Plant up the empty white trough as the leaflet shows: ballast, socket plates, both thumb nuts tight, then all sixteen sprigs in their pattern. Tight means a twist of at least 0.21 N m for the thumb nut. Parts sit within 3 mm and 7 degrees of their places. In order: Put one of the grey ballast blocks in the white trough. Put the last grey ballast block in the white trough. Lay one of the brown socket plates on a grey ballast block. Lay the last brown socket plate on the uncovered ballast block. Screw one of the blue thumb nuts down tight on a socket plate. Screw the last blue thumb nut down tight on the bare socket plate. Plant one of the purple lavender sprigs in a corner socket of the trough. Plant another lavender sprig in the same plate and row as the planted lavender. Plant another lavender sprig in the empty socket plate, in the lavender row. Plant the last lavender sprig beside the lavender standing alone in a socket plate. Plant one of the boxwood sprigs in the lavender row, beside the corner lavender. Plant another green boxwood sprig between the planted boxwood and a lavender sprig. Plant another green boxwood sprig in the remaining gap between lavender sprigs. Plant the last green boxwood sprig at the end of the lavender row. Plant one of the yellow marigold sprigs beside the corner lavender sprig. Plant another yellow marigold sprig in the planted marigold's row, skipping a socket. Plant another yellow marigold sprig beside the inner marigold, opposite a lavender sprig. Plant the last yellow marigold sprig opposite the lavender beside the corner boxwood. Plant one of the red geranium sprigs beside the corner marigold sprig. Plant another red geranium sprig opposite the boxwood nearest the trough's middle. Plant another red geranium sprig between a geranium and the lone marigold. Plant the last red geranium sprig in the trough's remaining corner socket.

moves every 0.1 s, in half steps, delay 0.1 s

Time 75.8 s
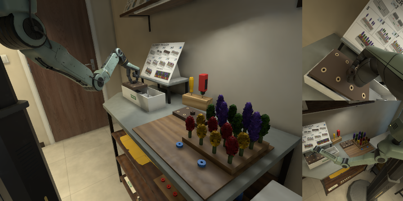C522 R460578565501600500583499555012t520533649i521575650m508554576r486551567e414552467

hold
hold
hold
R500518500
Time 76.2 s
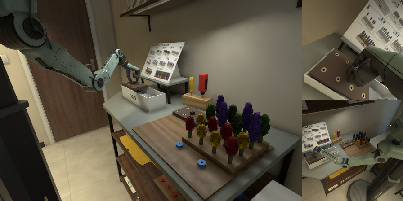C522 R460579565501600501583499555012t520533649i521575650m508554576r486551567e414552466

R500536500
R500536500
R500524500
R498512500
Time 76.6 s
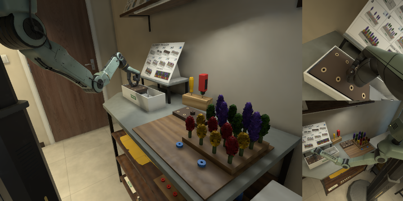C522 R460585565501600500583499555012t520533649i521575650m508554576r486551567e414554465

hold
R500500500
hold
Rt501511498i502489497
Rt500504499i500496499
R500498500t500499500i500501500
hold
Rt500499500i500501500
hold
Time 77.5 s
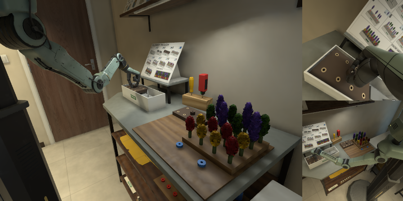C522 R460586565501600501583499555015t520531649i521577650m508554576r486551567e414554465

R500494500t500497500i499503500
R500472500t500493500i499507500m500499503r500499504
R501446498t500491500i499510500m500498505r500497507
R513422485t500495500m500499509r500497508
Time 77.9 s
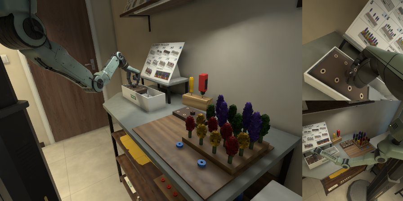C522 R460582565501600501583499555022t520527649i520582650m508553578r487550569e414553465

R527412467t500499500m500499508r500499507
R550432441m500500507r500500505
R569464418m500500503
R579492407499502502500m499501502r500500502
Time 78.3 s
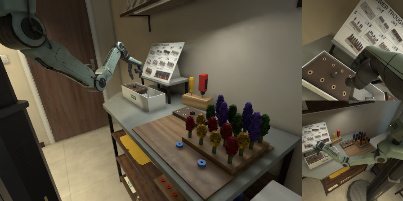C522 R468566555501600501583498555027t520524649i520588650m508552588r487548578e418552465

R580508405
R580520405m500500501
R578526406m500500501
R577528408
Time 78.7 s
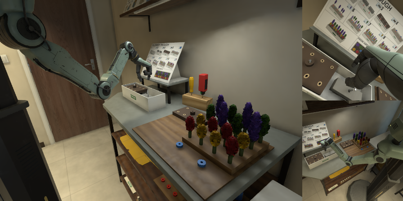C522 R486568534500600501584499555027t520524649i520588650m508552589r487548579e427560454

R577528408498502500500
R577530408
R577528408
R577528410
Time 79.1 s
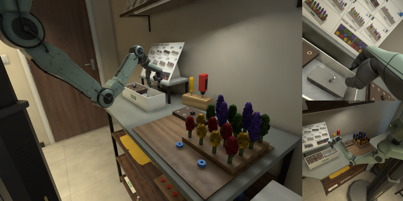C522 R503575513500600501584500554027t520524649i520588650m508552589r487548579e433566441

R577528408
R577526408498502500500
R577526408
R575528408
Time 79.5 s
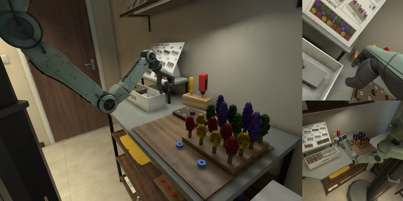C522 R520580492500600500584500554027t520524649i520588650m508552589r487548579e439569429

R575528408
R577526410
R577526410500502498500
R574526411
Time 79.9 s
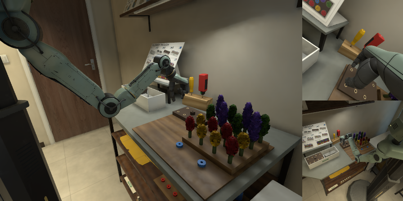C522 R540588469500600500585500553027t520524649i520588650m508552589r487548579e447569417

R569526418
R555520436
R537512454
R517506477
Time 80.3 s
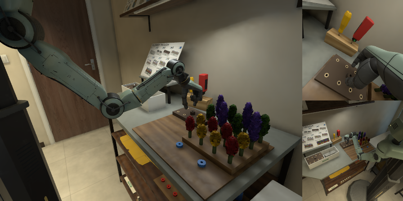C522 R552592454500600500585500553027t520524649i520588650m508552589r487548579e453566410

R505500495500502500500
hold
hold
R500514500t500502500i500496500
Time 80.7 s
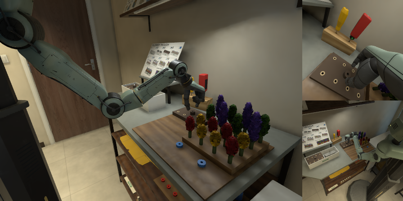C522 R553592454500600500585500553027t520524649i520588650m508552589r487548579e453566410

R500528500t500506500i501493500
R500532500i501493500
R500528500500500498500t499505500i500493500
R500522500t499504500i500493500
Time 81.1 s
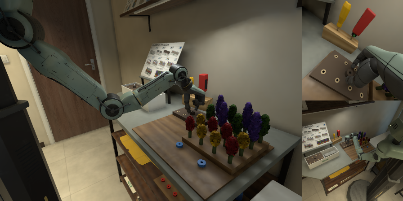C522 R553599453500600500585500552018t520530649i521581651m508552589r487548579e452568410

R498514500t500504500i501493500
Rt500505500i501493500
R500502500t500501500i500497499
Rt501505499i501492498m500500499r500500499
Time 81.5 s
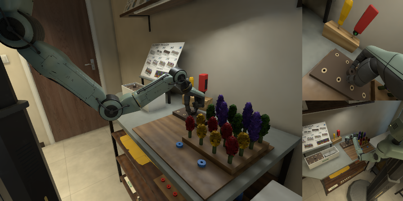C522 R553600454500600500585500553013t519532649i521575651m508552589r487548579e451568409

Rt501511497i502488496m500500496r500500497
Rt501515496i502484495r500500496
Ri502485495m500500496
R500494500t501515496i502485495m500500496r500500497
R498472500t502515496m500500496r500500497
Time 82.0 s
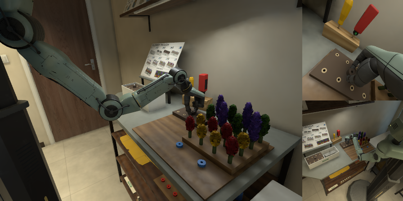C522 R553601454500600500585500553011t519533649i521574650m508553585r487548575e451568409

R497442503m500500496r500500497
R482416510m500500496r500501497
R461404519
R436414532m500500497r500501497
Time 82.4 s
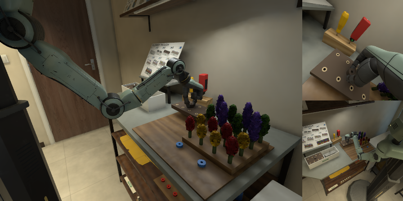C522 R549584456501600500585499553011t520533649i521574650m508553579r487549571e452566412

R417434542
R405456551m500501497r500501498
R400468556
R399476561r500502499
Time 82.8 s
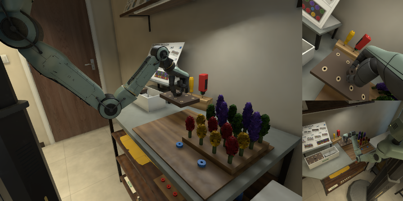C522 R529573467501600500585499552012t520533649i521574650m508554576r487550569e445570417

R405478568
R411480576
R417480585
R425480592500498502500
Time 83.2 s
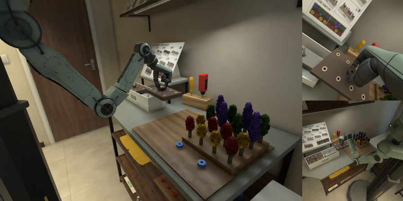C522 R511569481501600500585499552012t520533649i521574650m508554576r487552568e438572423

R432480596
R441480600
R446484603
R450494600
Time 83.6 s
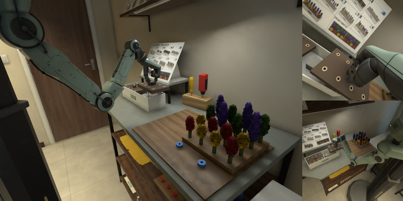C522 R497565503501600500585500553012t520533649i521574650m508554576r487552568e433569435

R455506589
R470522556
R485534524
R495526505
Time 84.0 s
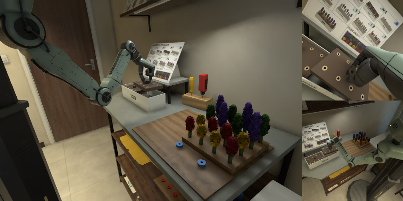C522 R488568519500600499585500553012t520533649i521574650m508554576r487552568e429565445

R500506500502498500500
hold
hold
R502502500500492500500t500515496r500500499
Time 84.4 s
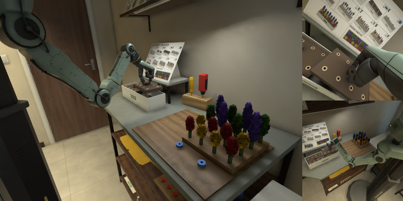C522 R488570519501600500584500554012t520533649i521574650m508554576r487552568e427567444

R502504500500486500500
R502504500
R500504500
R500506500
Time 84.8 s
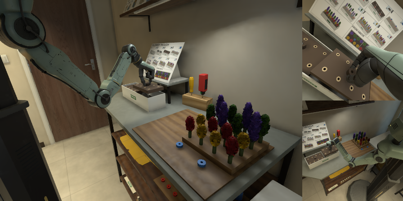C522 R489572520500600500581500559012t520533649i521574650m508554576r487552567e428567442

R500506500
R500510500
R500512500
R500508500
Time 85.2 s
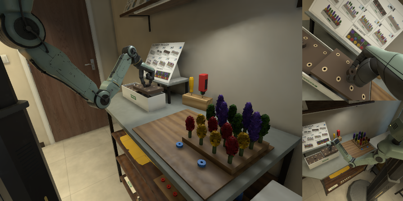C522 R489574520500600500581500559012t520533649i521574650m508554576r487552567e427568442

hold
hold
hold
R498502499
R498504499500502500500
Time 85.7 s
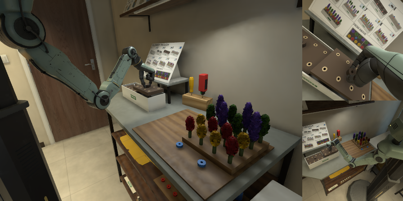C522 R489575520501600500581500559012t520533649i521574650m508554576r487552567e427568441

R498508500
R500512500
R500514498
R500512498
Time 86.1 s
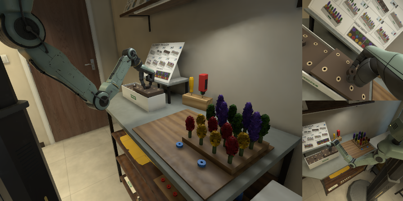C522 R488578519500600500582500558012t520533649i521574650m508554576r487552567e426570440

R500508500
hold
hold
hold
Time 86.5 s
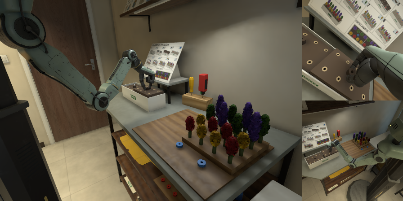C522 R488579520500600500581500558012t520533649i521574650m508554576r487552567e426570440

R500518500
R500536500
R500536500
R500524500
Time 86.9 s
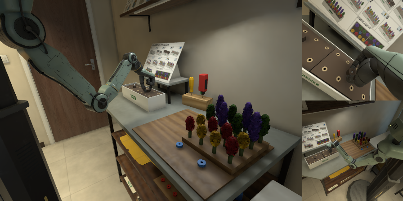C522 R488584520500600500581500558012t520533649i521574650m508554576r487552567e425571438

R500510500
R498502499
hold
hold
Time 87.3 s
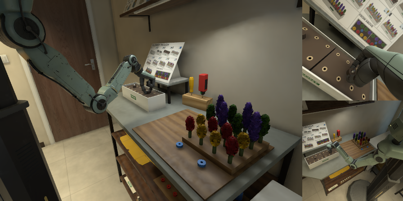C522 R488586520501600500581500558013t519533648i521575650m508554576r487552567e424572437

Rt500511497i502488497
R500500500t500504499i501496499
Rt500499500i500501500
hold
R500498500t500499500
R500494500t500499500i500501500
R500470500t500497500i499503500
R500446492502502500500t500494500i498509499m500499503r500499504
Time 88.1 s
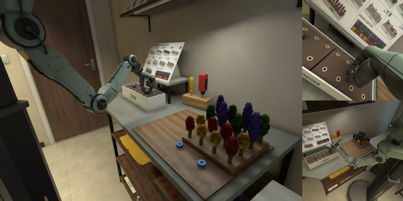C522 R488584520500600500581500558016t519531649i521578651m508554576r487552567e425571438

R503444452502514500500t500491500i498511499m500499505r500497507
R505460408500526500500t500494500i499508500m500499509r500497508
R506478384500534500500t500498500m500499509r500498507
R507492373502538500500m500500507r500500505
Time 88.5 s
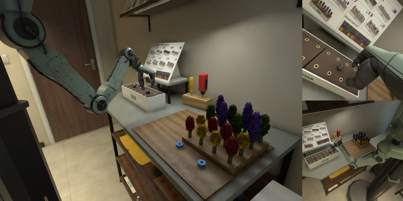C522 R489575506501600502589498546028t519523649i519588650m508552583r487549575e425573435

R507502371502538500500m500500503r500500504
R506506369500538498500m500501503
R512506370498538499500
R517506371500538500500
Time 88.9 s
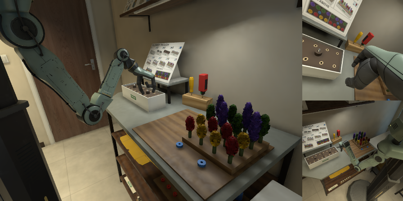C522 R491575474504600504599496515028t519524649i519589650m508552589r487548580e419581419

R523508371500540500500
R529508372500540498500
R534508375498540499500
R539508376498540500500
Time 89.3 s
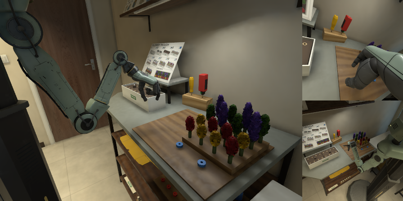C522 R497576445505600504599495485028t519524649i519589650m508553590r487548580e416584409

R547506378498540500500
R552506381498538500500
R556508382496538501500
R561512383496540501500
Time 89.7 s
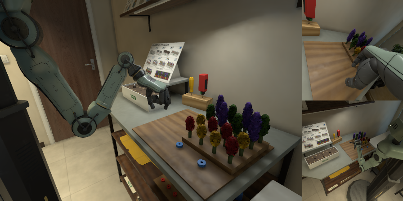C522 R508578419505600503590497457028t519524649i519589650m508553590r487548580e421584403

R562522387499538502500
R559538392499536502500
R552558406497532503500
R540576427497526503500
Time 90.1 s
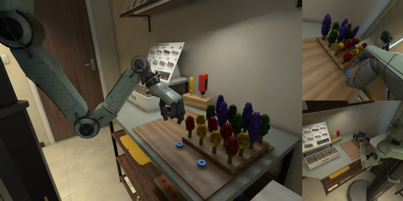C522 R521586395502600502575499434028t519524649i519589650m508553590r487548580e427582398

R524576455499516502500
R510562479499506502500
R503534493
R500512500
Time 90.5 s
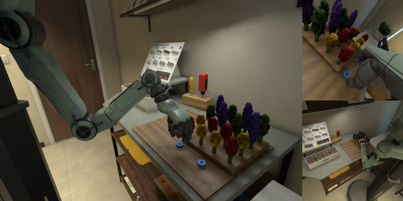C522 R524598389500600501570501429028t519524649i519589650m508553590r487548580e425583396

hold
hold
R502512500498500500500t500502500i500497500
R502524500t500505500i501493500
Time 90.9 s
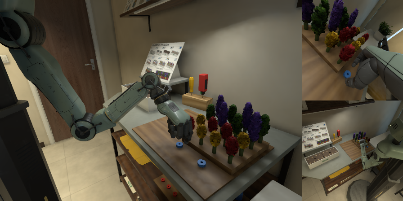C522 R524600389500600500570500429027t519524649i519588650m508553590r487548580e424583396

R500528502
R500526502500502500500t500504500i501493500
R500520500t500504500i500494500
R500512498t500504500i500494500
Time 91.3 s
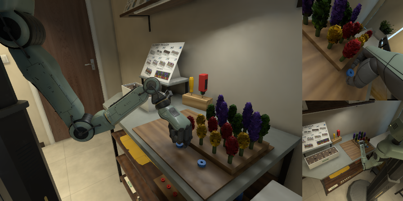C522 R524606389500600500570500429018t519530649i520580650m508553590r487548580e422584396

R500506498t500504500i501494500
R500502500t500504500i501493500
Rt500502500i501496499
Rt500506498i501492497m500500498r500500498
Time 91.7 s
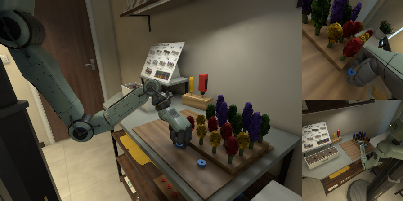C522 R524606389500600500570500428014t520532649i521576651m508553590r487548580e422584396

Rt501512497i502488496m500499496r500500496
Rt501513496i502487496
R499496502500498500500t501513497m500500496r500500496
R492476510500494500500m500500496r500500497
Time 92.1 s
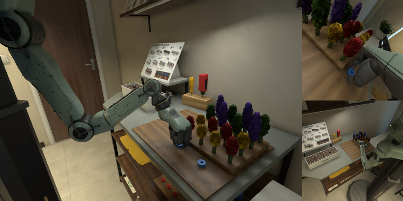C522 R524606389500600500570500429012t520533648i521575650m508552586r487548576e422584396

R483454523500490500500m500500496r500500497
R460452550500476500500m500500496r500501497
R440460576500460502500
R428468589500454502500m500500496r500501497
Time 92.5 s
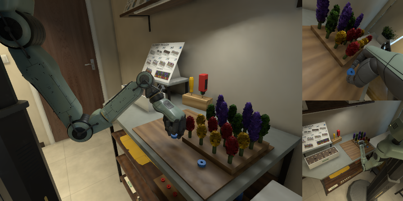C522 R516597400500600499582500443012t520533648i521575650m508553580r487549571e417585397

R425472594500452500500
R424478596500450500500m500501497r500501497
R424480598502450501500
R426482597503452503500
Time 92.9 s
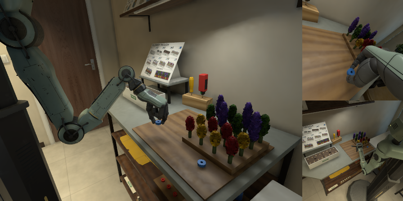C522 R499591421501600499597498477012t520533648i521575650m508553577r487550568e406587397

R426482597501450504500m500501499r500501499
R427482599500448502500
R432482602502450501500
R436482605503450503500
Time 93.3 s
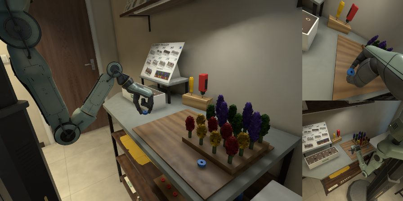C522 R483587443501600498599499515013t520533648i521575650m508554576r487551567e402588398

R441482608503448503500
R448480611502448501500
R450480612502448501500
R455482615503448503500
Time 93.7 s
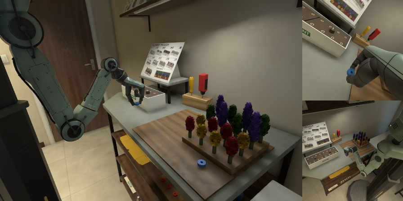C522 R471583467501600499586499552013t520533648i521575650m508554576r487551567e405587405

R462482618503448503500
R469480620502448501500
R473480621502448501500
R477480620502448501500
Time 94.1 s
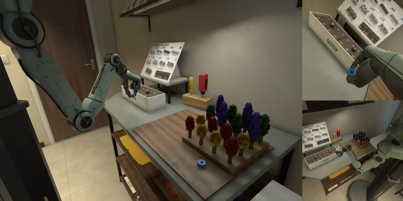C522 R464579494501600499559501581013t520533648i521575650m508554576r487551567e413582419

R483480621502448501500
R488480624502450501500
R492480623502452501500
R495482618504452501500
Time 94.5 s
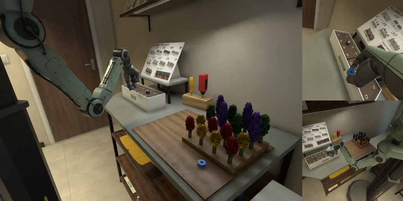C522 R461574521501600498524502597013t520533648i521575650m508554576r487551567e423573437

R494482614504454501500
R494486604504458501500
R496488596504462501500
R497490591504464499500
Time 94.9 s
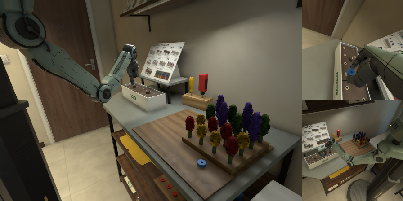C522 R460572544500600499491501600013t520533648i521575650m508554576r487551567e430559453

R496496581504468499500
R497502573502472501500
R497504566502474501500
R498514552504480499500
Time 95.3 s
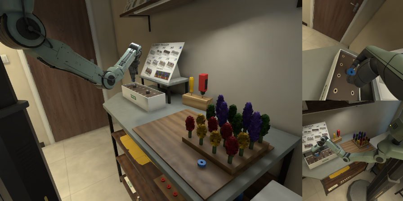C522 R459572561500600499468501595013t520533648i521575650m508554576r487551567e434544464

R500530533504488499500
R500526516
R501510506502498500500t502513497
hold
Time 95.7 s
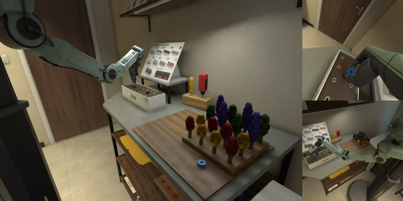C522 R459576565500600500462500593013t520533648i521575650m508554576r487551567e435541467

R500500500
hold
hold
R500504500
R502508501502502500500
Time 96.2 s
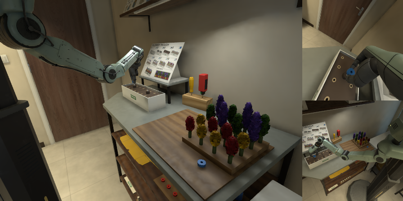C522 R459576566500600500462500593013t521533648i521575650m508554576r487551567e435541467

R500508502
R500508500
R500512500
R500516500
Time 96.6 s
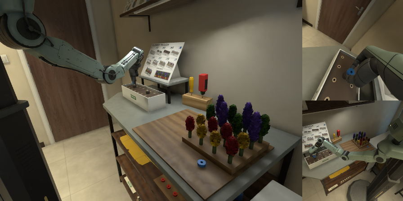C522 R459579566501600501463499593013t521533648i521575650m508554576r487551567e434542466

R500514498
hold
R500512502499500502500
hold
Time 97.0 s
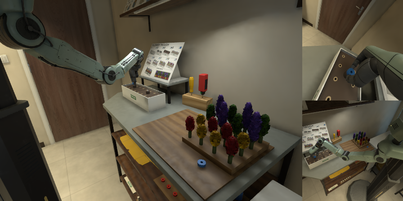C522 R459580566500600501463499593013t521533648i521574650m508554576r487551567e434543466

R498500500500500500500
hold
hold
R500502502500530500500
